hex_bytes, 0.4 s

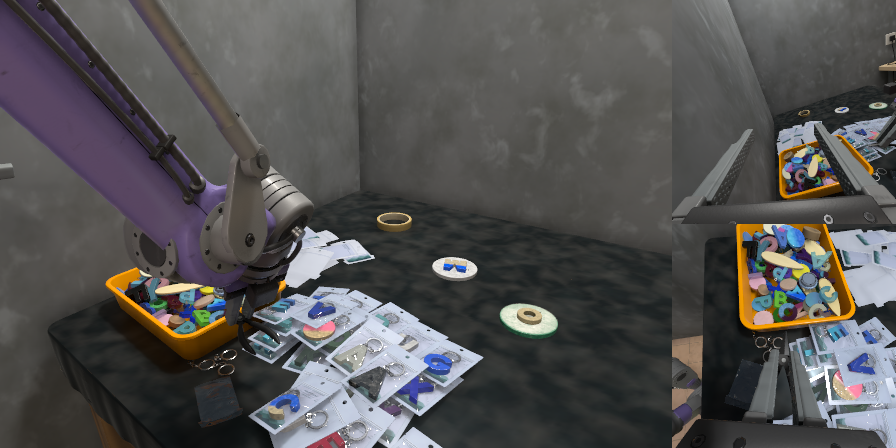R -152 353 536, -32 83 46, 82 0 58, 13. L -465 127 583, 69 8 71, 69 21 -69, 80. Camera 451, -2 38 92, 100 4 0

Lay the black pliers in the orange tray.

9358138259B17FD577E42800800800800800800000
